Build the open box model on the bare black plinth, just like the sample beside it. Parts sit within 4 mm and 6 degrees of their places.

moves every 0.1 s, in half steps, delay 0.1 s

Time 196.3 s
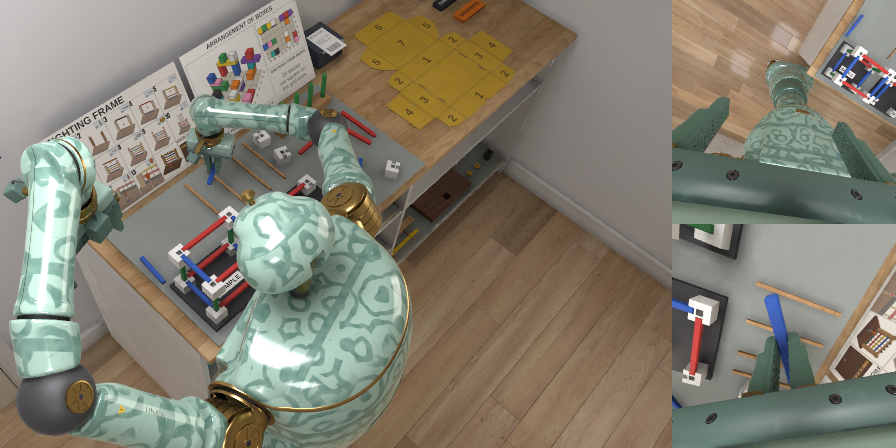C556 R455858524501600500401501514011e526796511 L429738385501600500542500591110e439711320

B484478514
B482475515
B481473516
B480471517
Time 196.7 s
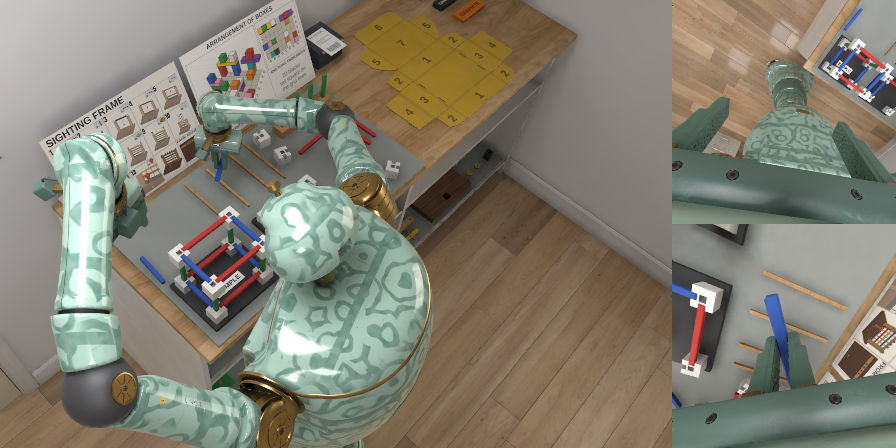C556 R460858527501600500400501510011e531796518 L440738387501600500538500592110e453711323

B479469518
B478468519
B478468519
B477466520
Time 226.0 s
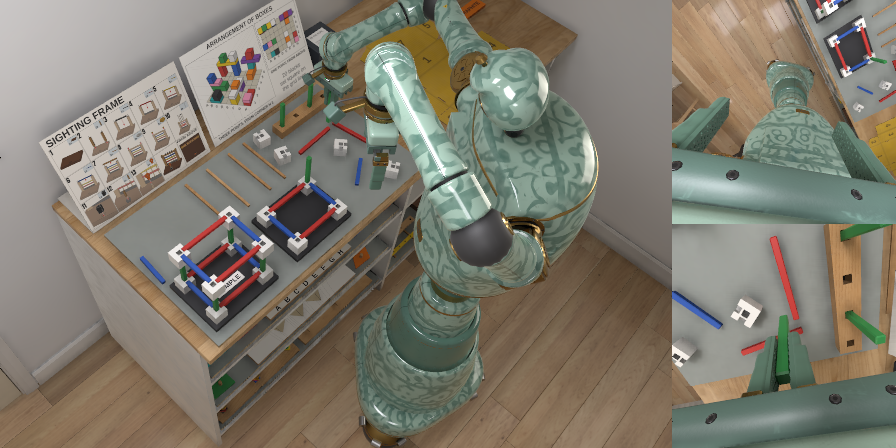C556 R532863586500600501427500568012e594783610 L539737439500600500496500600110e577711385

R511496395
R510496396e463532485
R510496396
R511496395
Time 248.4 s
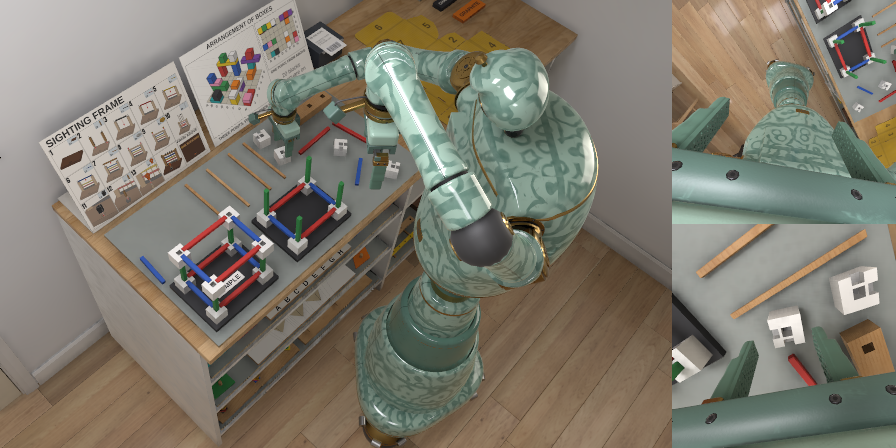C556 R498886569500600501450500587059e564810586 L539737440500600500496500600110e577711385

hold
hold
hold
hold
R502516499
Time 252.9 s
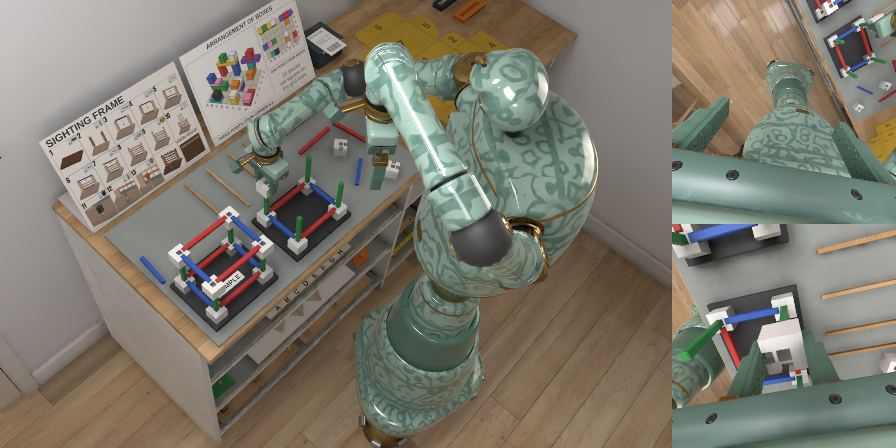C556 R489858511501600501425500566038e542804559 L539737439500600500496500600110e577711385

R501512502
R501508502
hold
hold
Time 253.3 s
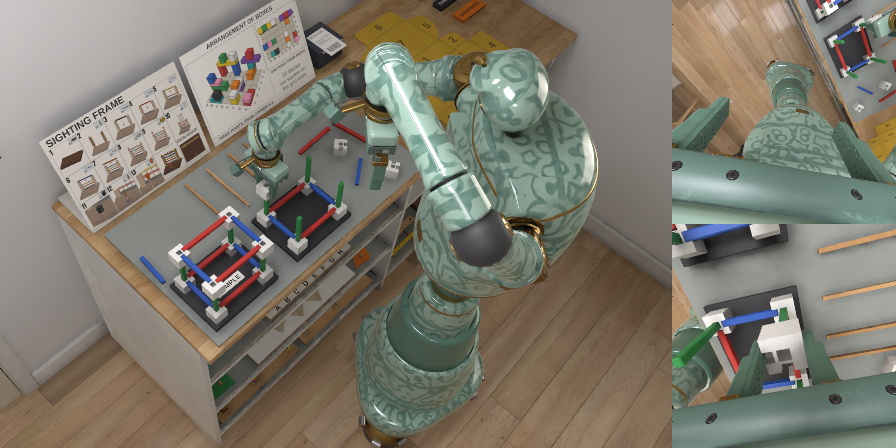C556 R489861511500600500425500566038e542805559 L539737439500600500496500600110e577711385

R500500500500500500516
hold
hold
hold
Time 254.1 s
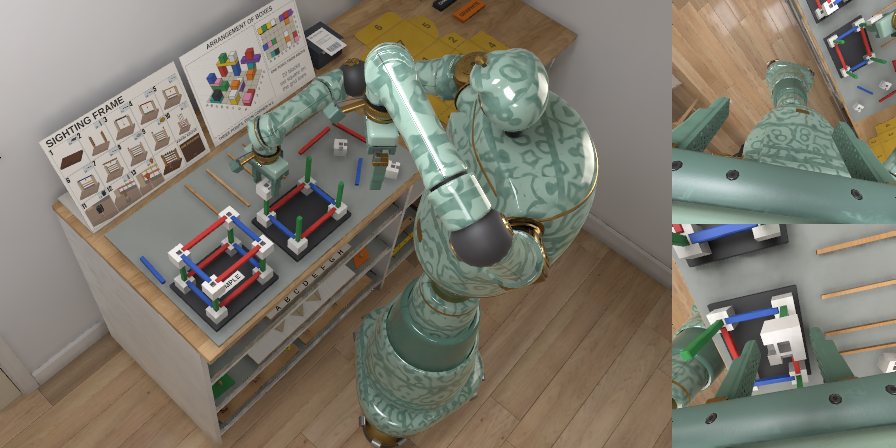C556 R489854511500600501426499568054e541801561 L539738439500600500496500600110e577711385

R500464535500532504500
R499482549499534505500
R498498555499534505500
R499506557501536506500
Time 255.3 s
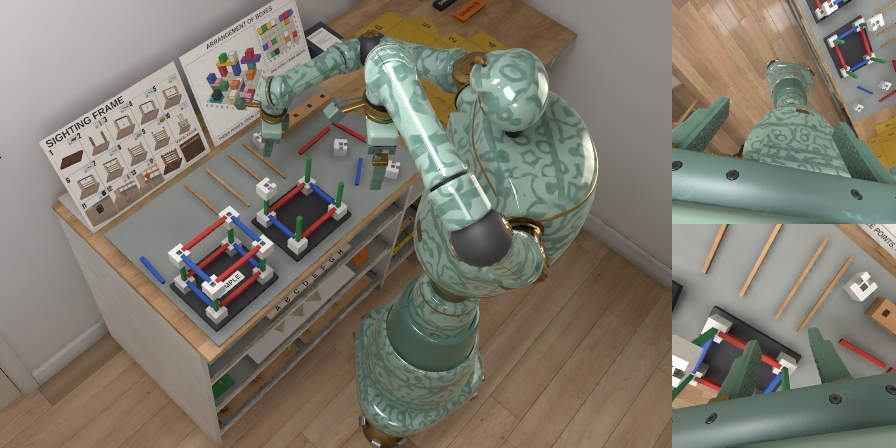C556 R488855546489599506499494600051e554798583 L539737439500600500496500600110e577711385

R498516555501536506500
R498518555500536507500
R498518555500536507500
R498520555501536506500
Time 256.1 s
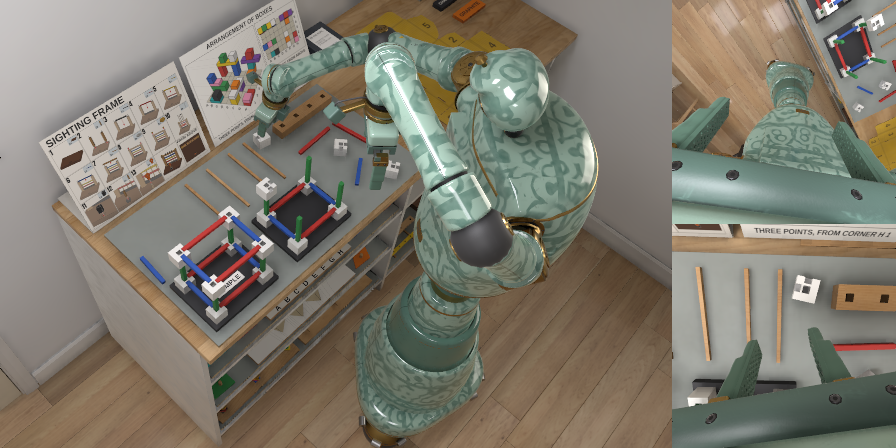C556 R486865570485598515553495585051e560800589 L539737439500600500496500600110e577711385

R495536543500536507500
R495540538501534506500
R494546532501532506500
R493552523501530506500
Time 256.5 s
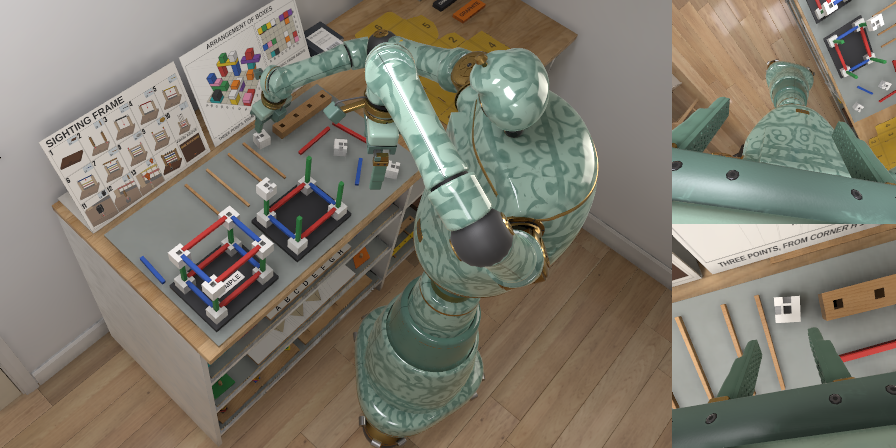C556 R485874579485597519573498568051e560804587 L539737439500600500496500600110e577711385

R493554516500522504500
R491554512
R494542509
R498518504
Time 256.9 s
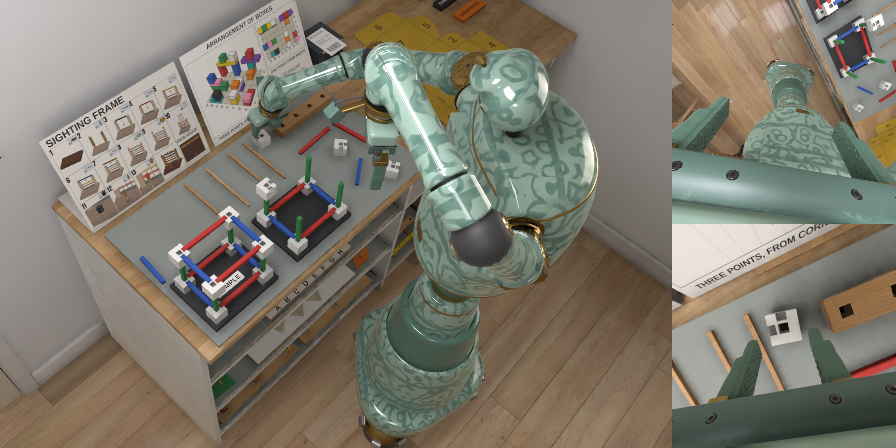C556 R483886582485597521580499560051e558809581 L539738439500600500496500600110e577711385

R500502500501500502500
hold
hold
R499516503
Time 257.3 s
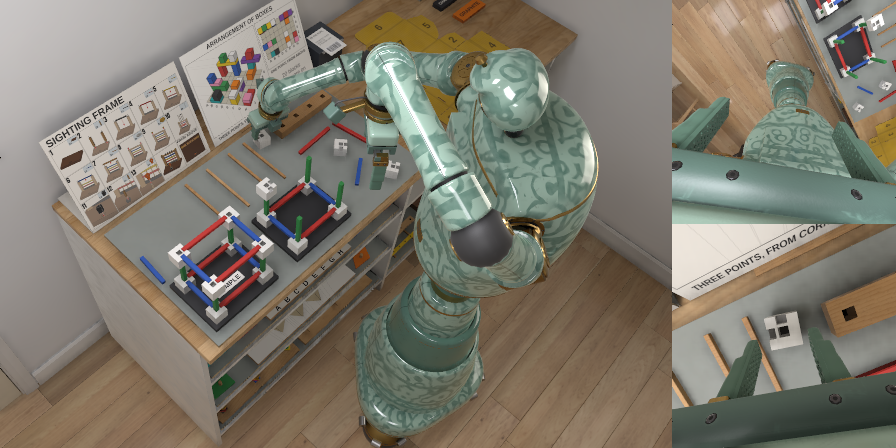C556 R483886582485597521580500560051e558809581 L539737439500600500496500600110e577711385

R495534508
R495538508
R497534507
R496524505
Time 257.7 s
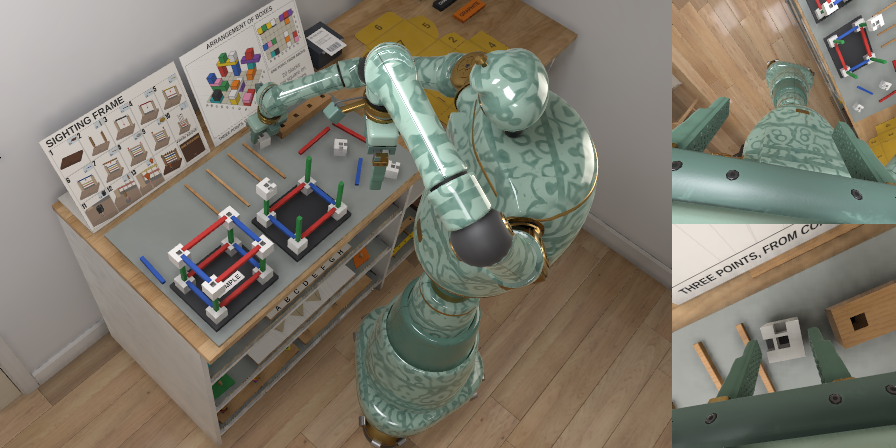C556 R482894584485597521580499560051e556812576 L539738439500600500496500600110e577711385

R498512504
R500504500
hold
R500500500
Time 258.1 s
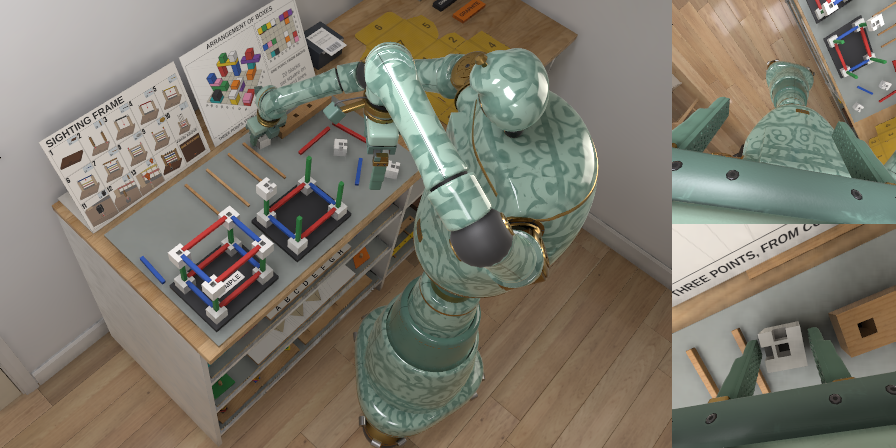C556 R481896584485597521580500560051e555813575 L539737439500600500496500600110e577711385

R500498500500500500460
R500498500500500500460
R500498500500500500463
hold
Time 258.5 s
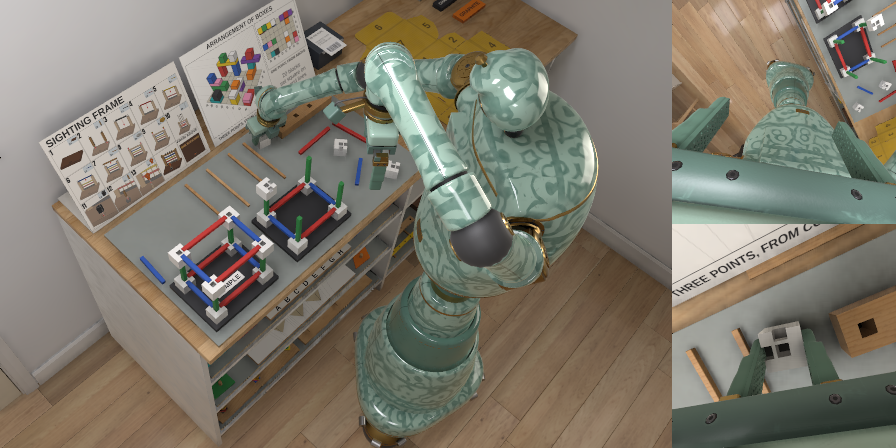C556 R481896584485597521580499560038e555813575 L539738439500600500496500600110e577711385

R502496499500498500500
R504480495500492500500
R508462490500482500500
R511454484500472500500
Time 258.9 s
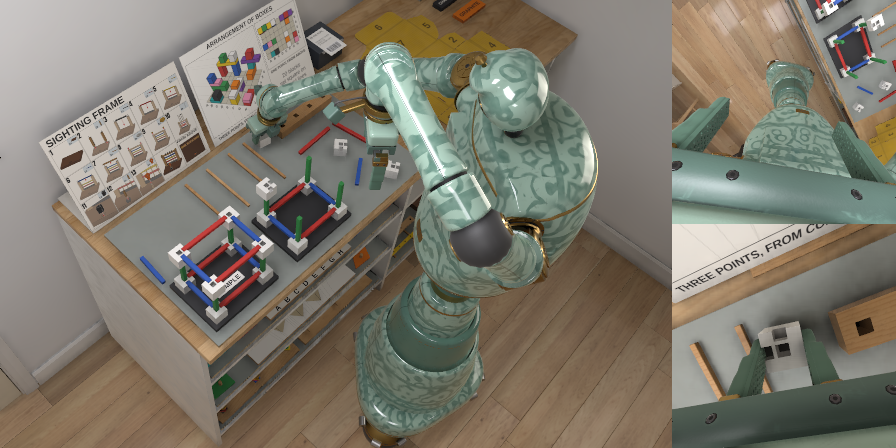C556 R482892583483597520575499566038e558811579 L539738439500600500496500600110e577711385

R512452481500466500500
R515452479499464498500
R518454475499464498500
R518458473500462500500
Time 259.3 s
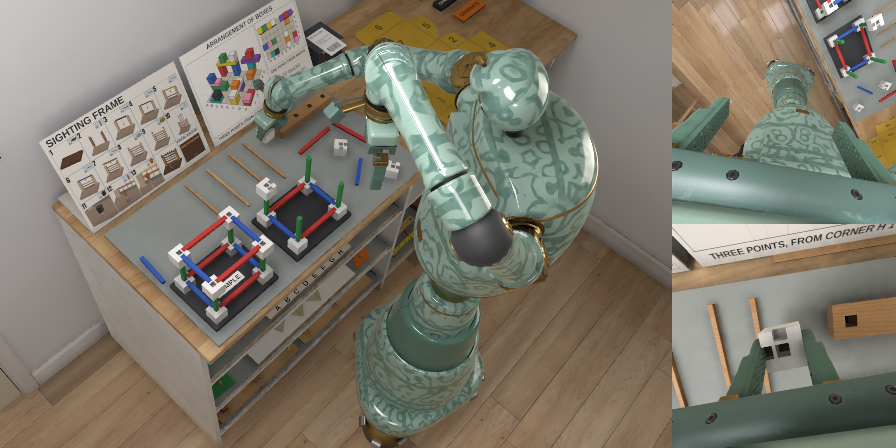C556 R485881578479597515555499584038e564807588 L539738439500600500496500600110e577711385

R522460470500462500500
R524462469499464498500
R524462467499462498500
R524464467500462500500
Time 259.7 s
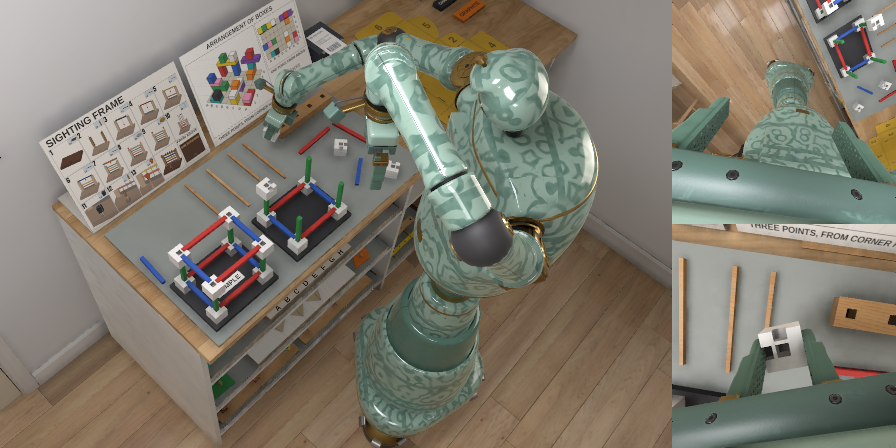C556 R490873571475597508528499596038e568802594 L539737439500600500496500600110e577711385

R526466466500464500500
R528468465499464498500
R528468465499462498500
R529470464500462500500
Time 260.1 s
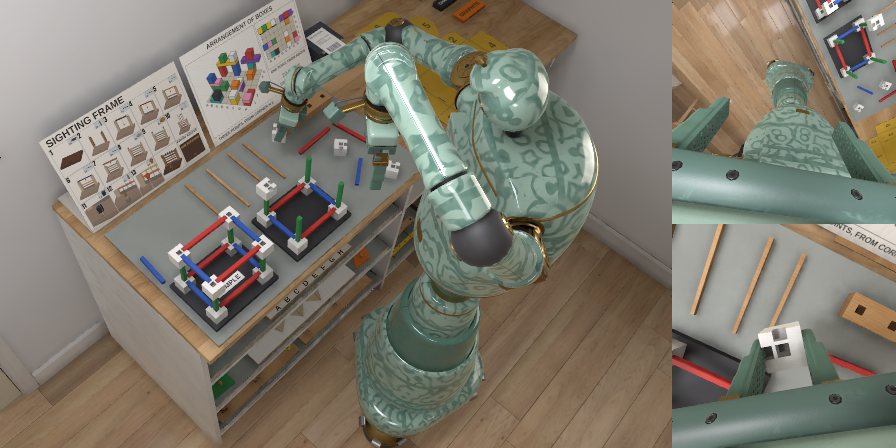C556 R497865562474597500496499600038e572799598 L539738439500600500496500600110e577711385

R530472461500462500500
R529474464499464498500
R529472464499464498500e509480511
R531472463500464500500
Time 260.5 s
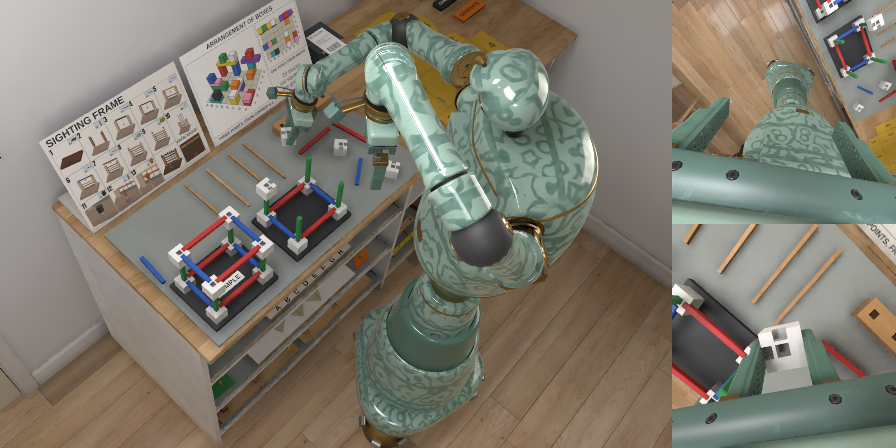C556 R503859555476597493471499596038e575795600 L539737439500600500496500600110e577711385

R530472461500462500500
R531472463499462498500
R531472463499464498500
R531474463500464500500
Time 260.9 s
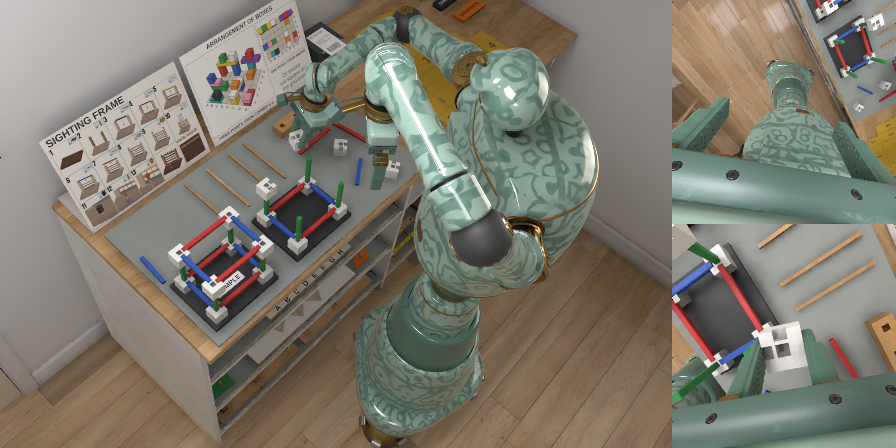C556 R510853547479597486445500584038e576793602 L539738439500600500496500600110e576711384

R531478463500464500500
R527496467500468500500
R521512476499474498500
R512512488499486498500
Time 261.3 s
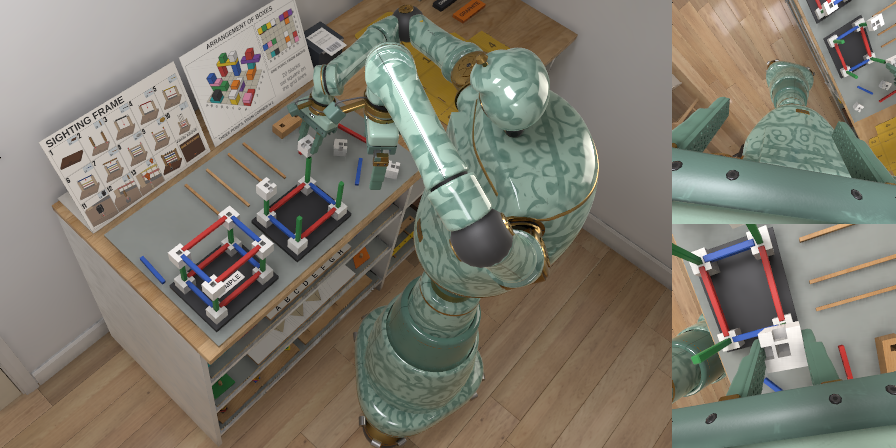C556 R516852540483597482426500568038e576793602 L539737439500600500496500600110e577711384

R502502496500496500500
hold
hold
R501508502
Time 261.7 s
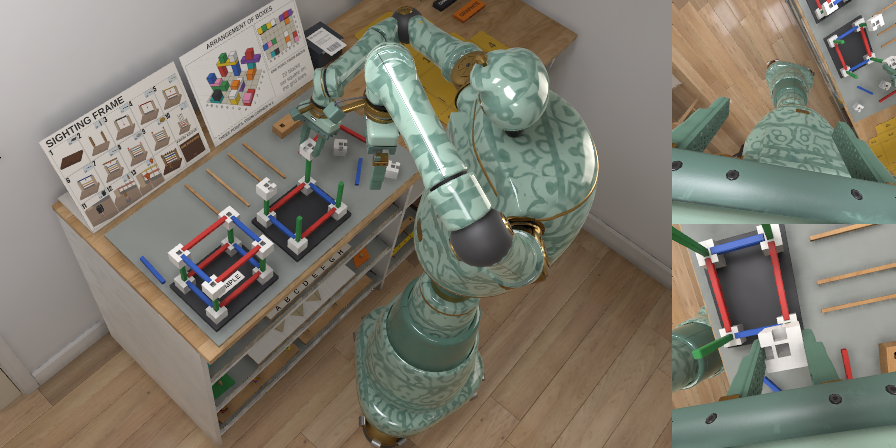C556 R516852539483597481425500566038e575793601 L539737439500600500496500600110e577711384

R501518502498502501500
R502520499
R502518499
R500516500
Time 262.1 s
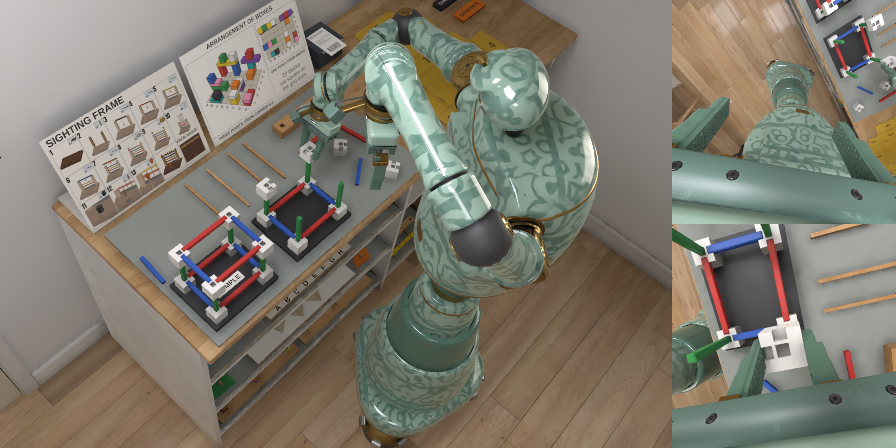C556 R516857539483597481426500567038e576795601 L539737439500600500496500600110e577711384

R502514499
R502514499
R501512502
R501506502
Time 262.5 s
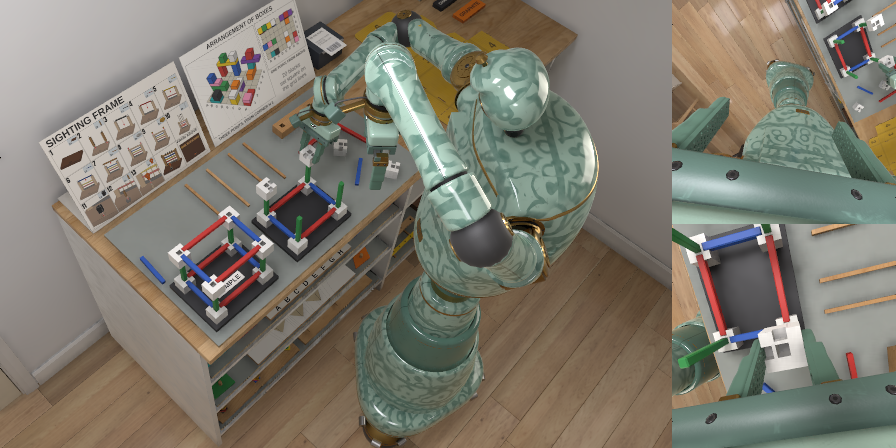C556 R516860539483597481425500567038e576796601 L539737439500600500496500600110e577711384

hold
hold
R500500500500500500516
hold
hold
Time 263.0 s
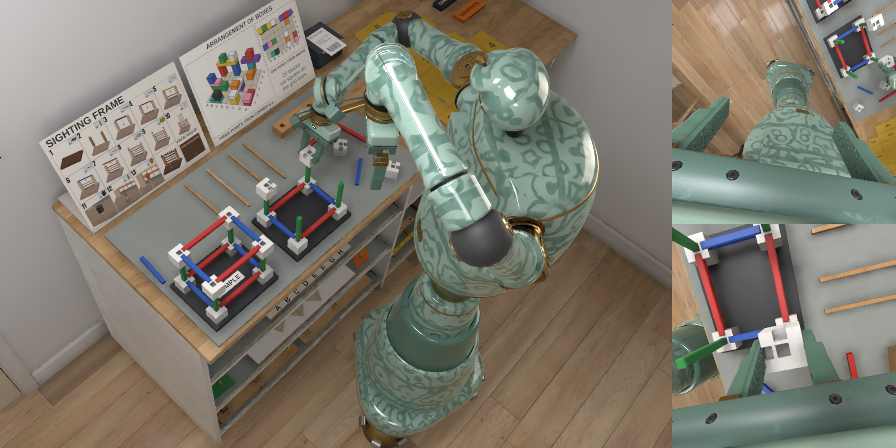C556 R516860540483597481426500567054e576796601 L539738439500600500496500600110e577711384

hold
R500486500
R500460500
R518452506501508497500
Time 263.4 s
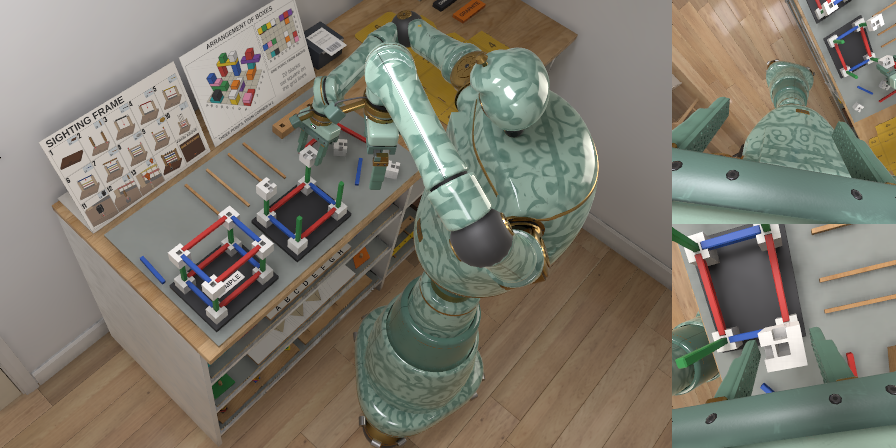C556 R516858540483597481426500567054e576795601 L539738439500600500496500600110e577711384

R548464513501522495500
R569490521502532492503
R579520527504536491500
R580538529504536491500
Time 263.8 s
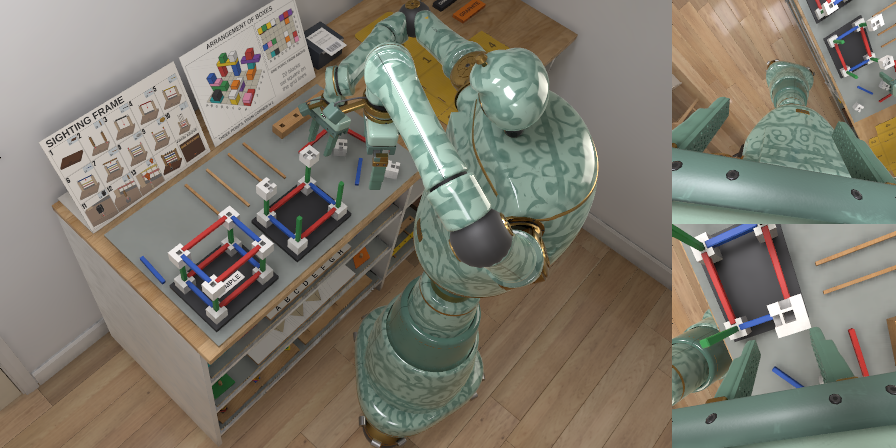C556 R530854544484598486442502581057e584789606 L539737439500600500496500600110e576711384

R579542527503536489500
R580544524503536489500
R581544526504536491500
R579544527502534492500
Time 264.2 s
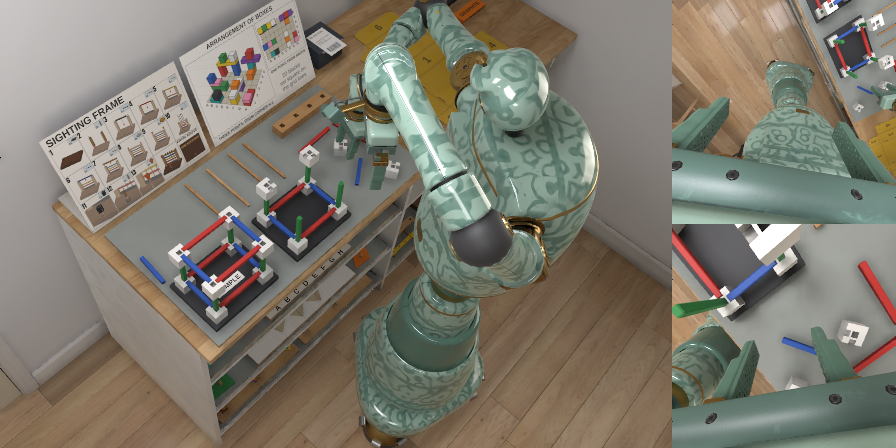C556 R545862549488599492464503593057e593785610 L539738439501600500496500600110e576711384

R579544527501534490500
R580544524503536489500
R580544524504536491500
R578544525504534491500
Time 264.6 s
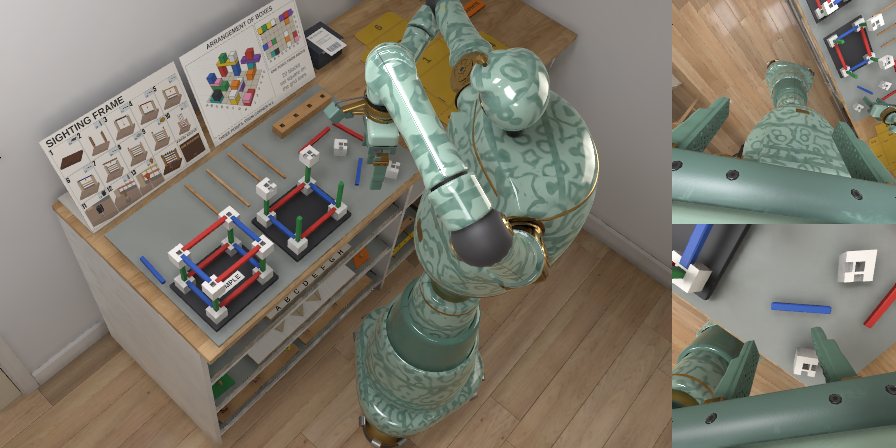C556 R563872555493600496491503600057e599781611 L539737439500600500496500600110e577711384

R578546525504536491500
R566550521502532492500
R543548514500524493500
R525538506501516495500
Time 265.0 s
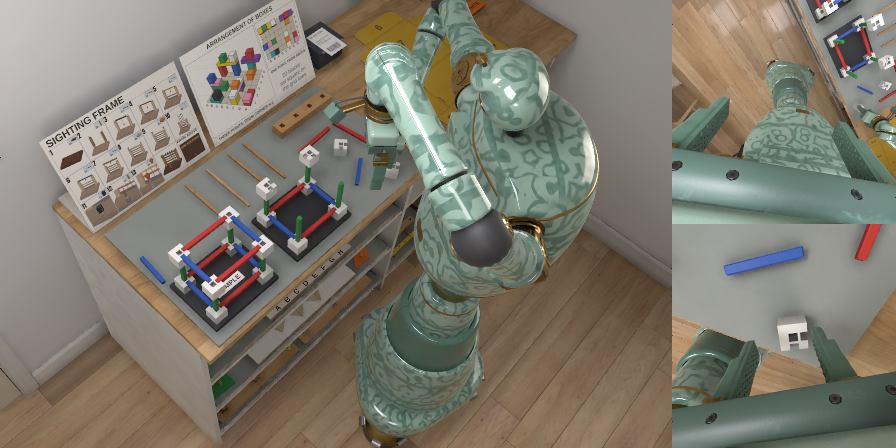C556 R578883560499600499516501599057e601783611 L539737439500600500496500600110e577711384

R508516502
R503502501
hold
hold
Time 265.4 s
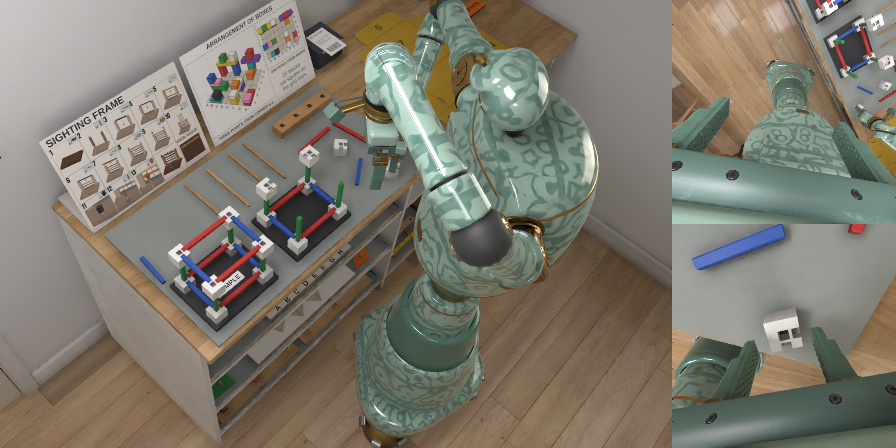C556 R580886561501600500521500598057e601784611 L539737439500600500496500600110e577711384

R500518500
R499536498
R500540500
R500534500
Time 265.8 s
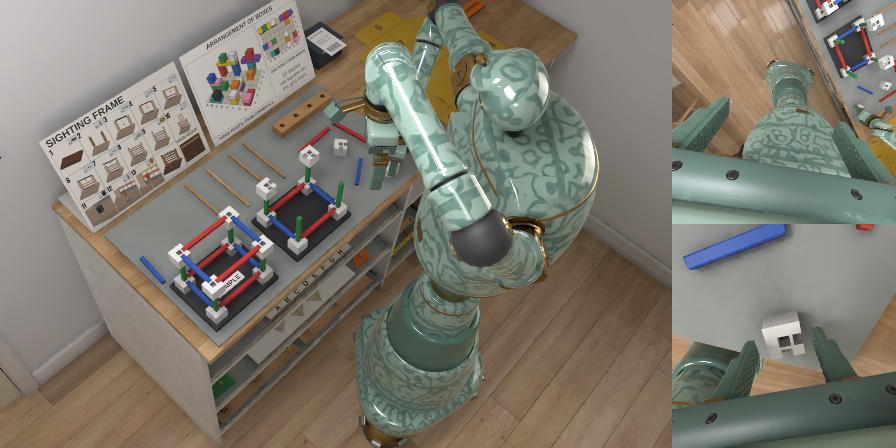C556 R580892561501600500521500598057e600789610 L539738439500600500496500600110e577711384

R500524500
R500514500
hold
hold
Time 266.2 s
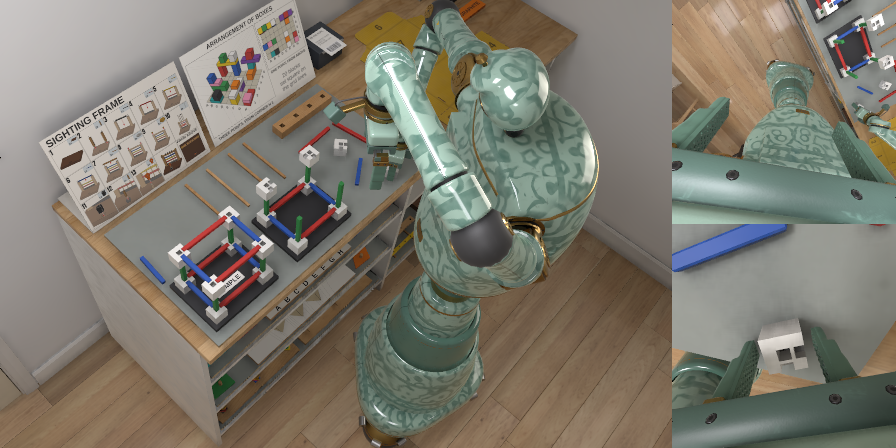C556 R580896560501600500521500598057e599792609 L539737439500600500496500600110e577711384

R500500500500502500460
R500500500500502500460
R502500499500500500460
R502498499500500500490
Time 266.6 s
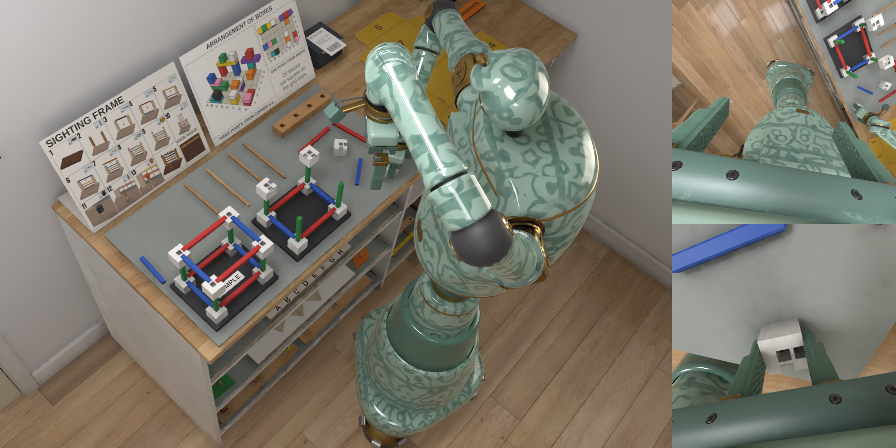C556 R580896560501600500522500598038e599792609 L539737439500600500496500600110e577711384

R500494500500498500490
R497476499500496500490
R492454495500492500500
R477432486500484500500
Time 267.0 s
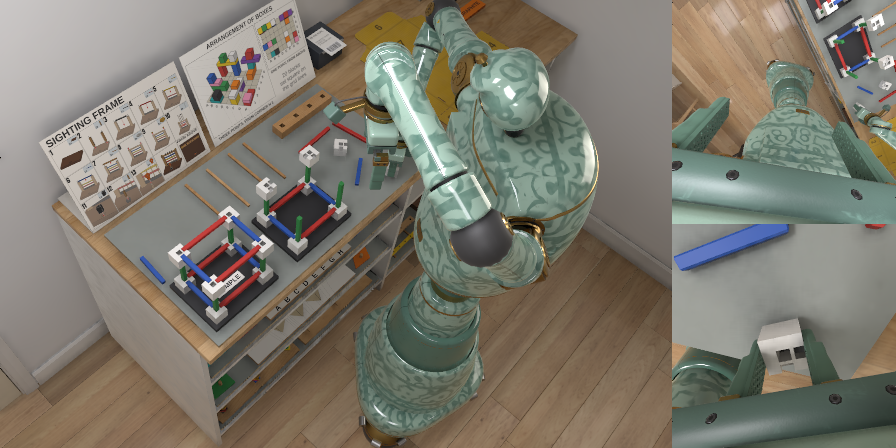C556 R579891560501600500518500598038e600788610 L539737439500600500496500600110e577711384

R459422475500478500500
R444426466500476500500
R434434460500476500500
R428442455500476500500
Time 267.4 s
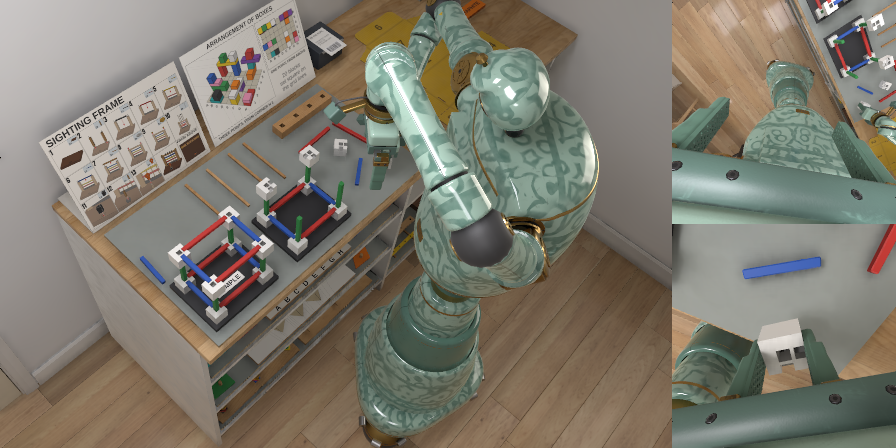C556 R568875553500600500500500600038e597786610 L539737439500600500496500600110e577711384

R425448454500476500500e446530484
R424450452500476500500
R425452449500476500500
R428452446500476500500
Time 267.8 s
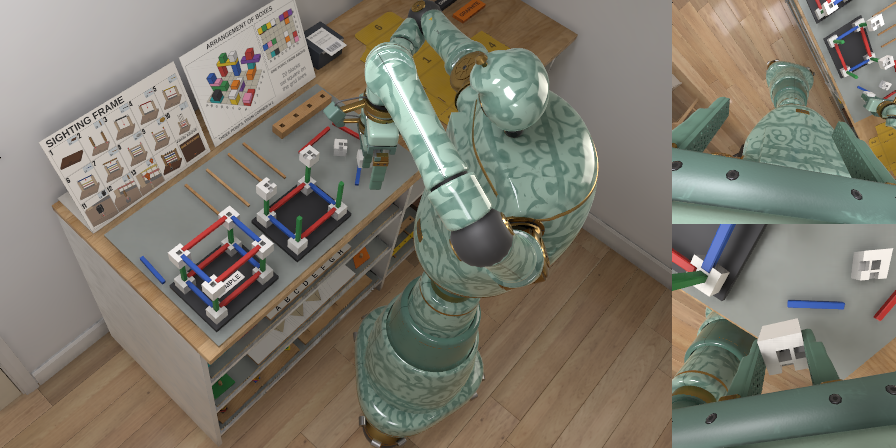C556 R551864543501600500482500598038e584793605 L539737439500600500496500600110e577711385

R430450442500476500500
R433450440500476500500
R437452438498476501500
R441452433498476501500
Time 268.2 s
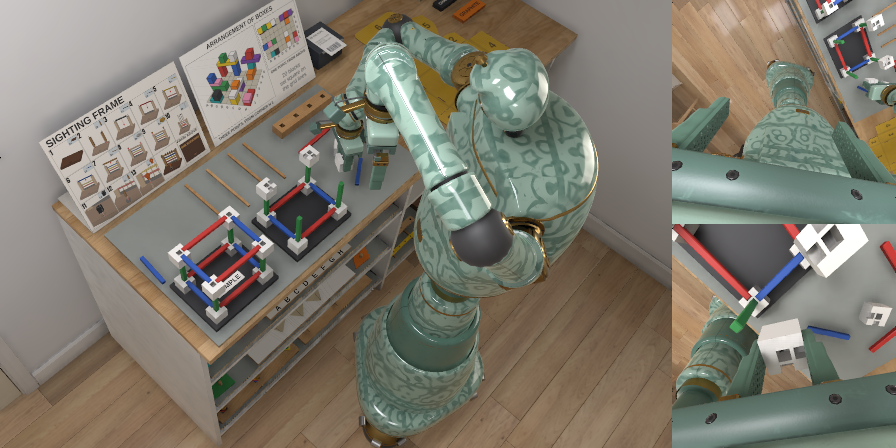C556 R536853529501600500464500593038e566797595 L539737439500600500496500600110e577711385

R446452430501476502500
R449452428501476502500
R452452424500476500500
R453454421498476501500
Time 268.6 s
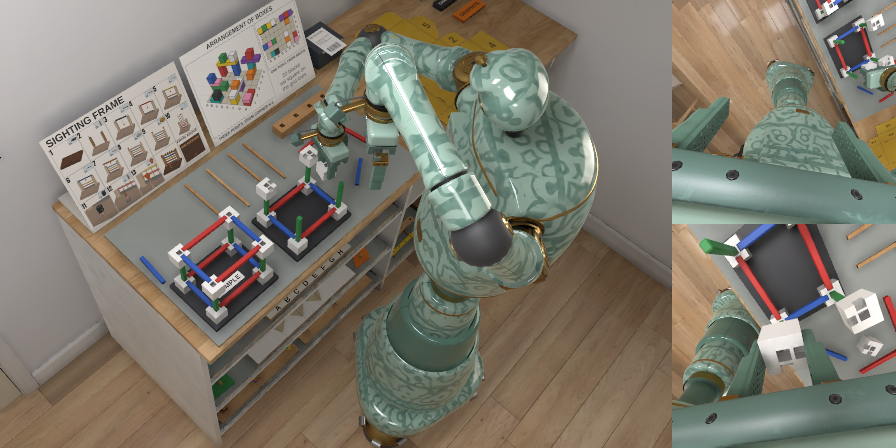C556 R524842513501600501447500585038e550794580 L539737439500600500496500600110e577711385

R454460420498476501500
R454474416500476500500e451496415
R454496420500476500500
R466538439499478503500
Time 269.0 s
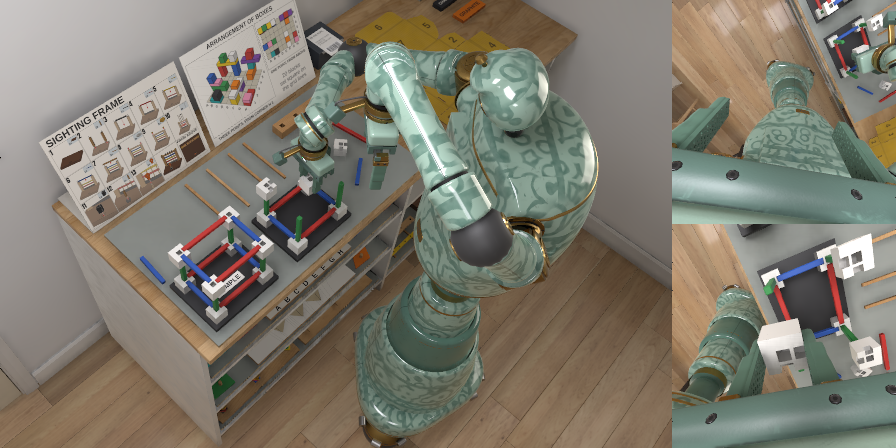C556 R514837495501600501432500573038e539792561 L539737439500600500496500600110e577711385

R479572466498482504500
R493578488498490501500
R500560500
R503534501
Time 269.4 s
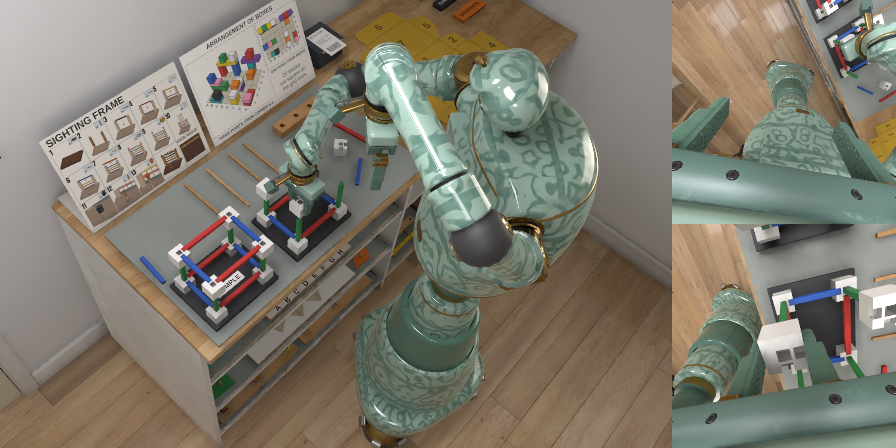C556 R511852490501600500426500567038e540803556 L539737440500600500496500600110e577711385

hold
hold
R501500502
hold
hold
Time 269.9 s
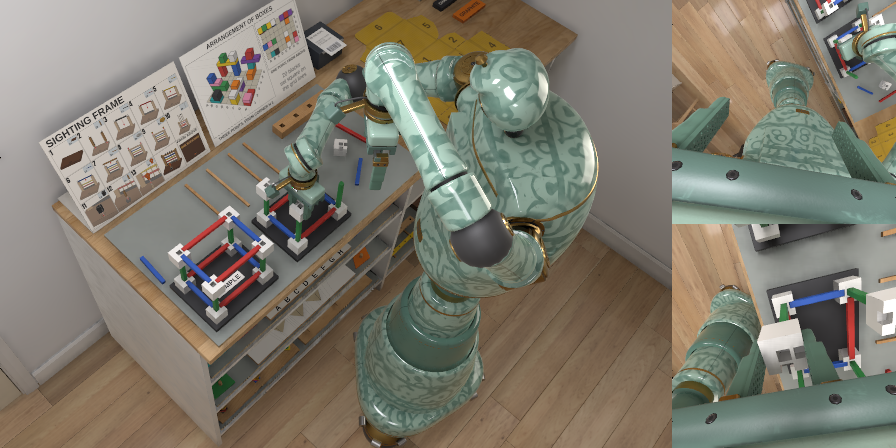C556 R511853490500600500426500567038e541804556 L539737439500600500496500600110e577711385

R500508500
R500516500e508518498
R501518502
R501518502
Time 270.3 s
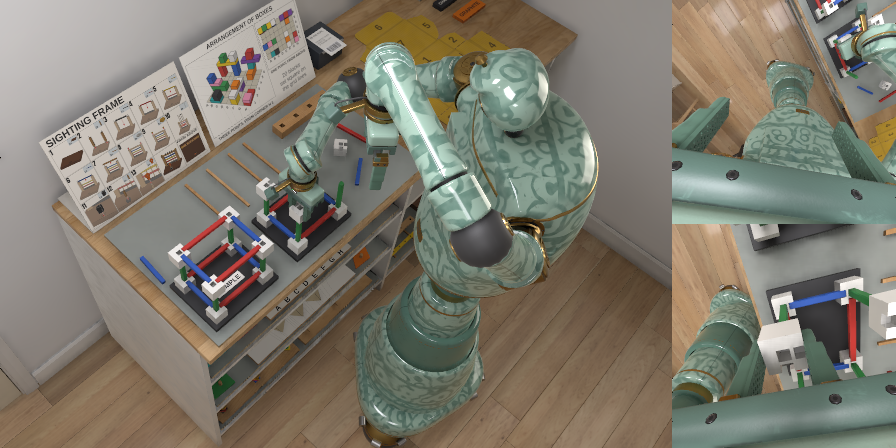C556 R511856491501600500426500567038e542807555 L539738439500600500496500600110e577711385

R502516499
R502514499
R500514500
R500514500
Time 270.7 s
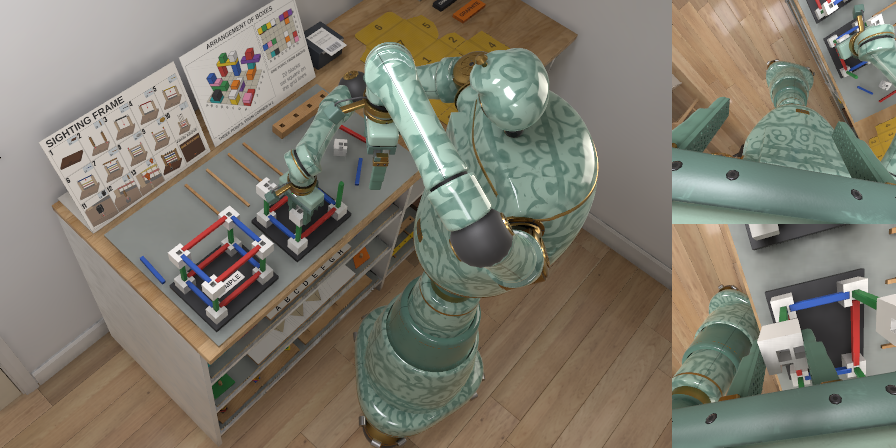C556 R511860490501600500426500567038e543809555 L539738439500600500496500600110e577711385

hold
hold
hold
R501500502500500500516
hold
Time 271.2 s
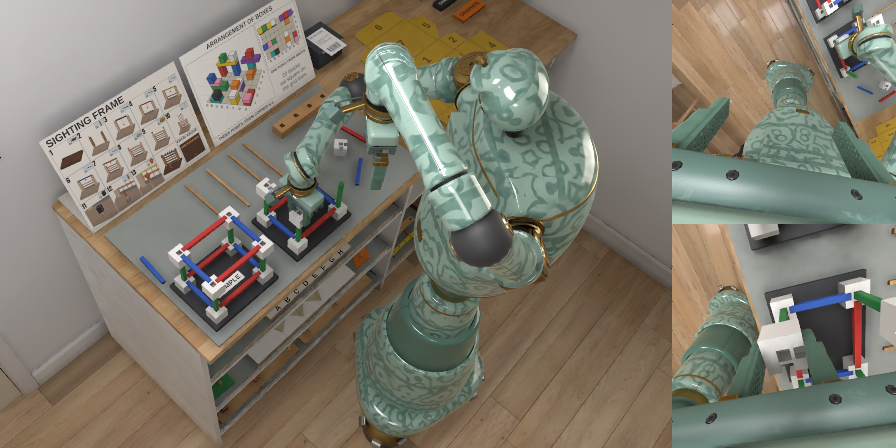C556 R511861490500600500426500567039e543809555 L539738439500600500496500600110e577711385

hold
hold
R502486499
R500462500
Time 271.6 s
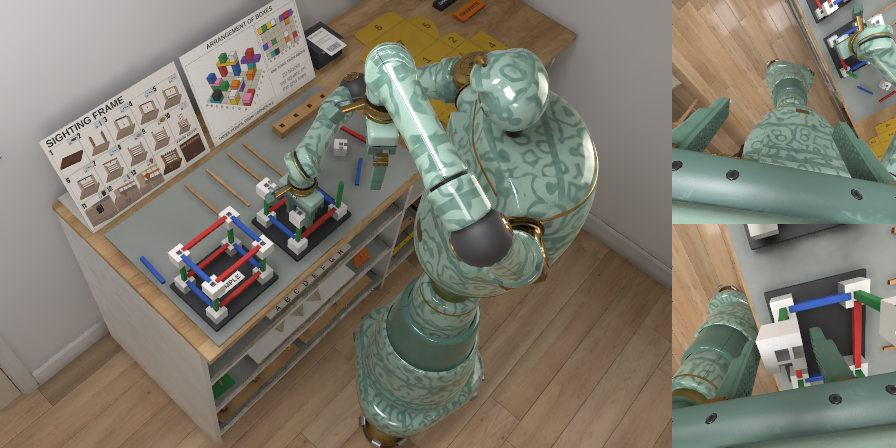C556 R511860490500600500426500567054e543809555 L539738439500600500496500600110e577711385

R511448514502496499500
R530448538503488498500
R547466563506482499503
R558494577508480498500
